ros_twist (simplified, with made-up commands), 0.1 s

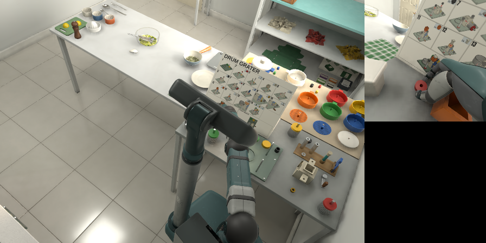R 612 589 866, -12 32 -94, 94 35 0, 16, tips 16 25 124, 15 69 125, 6 43 65. Base. Camera -336 -53 2150, 45 44 -78, 77 -64 7

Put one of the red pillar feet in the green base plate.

twist: {linear: {x: 0.010, y: -0.027, z: 0.192}, angular: {x: 0.01, y: 0.01, z: -0.03}}
gripper: {position: 0.002}
thumb: {thumb_x: -0.006, thumb_y: -0.022, thumb_z: 0.004}
index: {index_x: -0.003, index_y: 0.018, index_z: 0.005}
middle: {middle_x: 0.000, middle_y: 0.000, middle_z: 0.000}
cmd_vel: {linear: {x: 0.000, y: 0.000}, angular: {z: 0.00}}
